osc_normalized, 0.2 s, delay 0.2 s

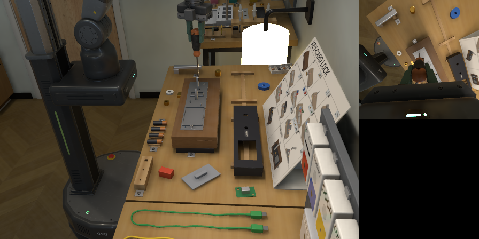R 460 -72 248, 0 0 -100, 92 -39 0, 31. Camera 584 -1263 721, -14 81 -56, 99 12 -8

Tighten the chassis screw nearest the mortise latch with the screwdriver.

[-0.002, 0.001, -0.037, 0.001, 0.002, 0.186, 0.61]
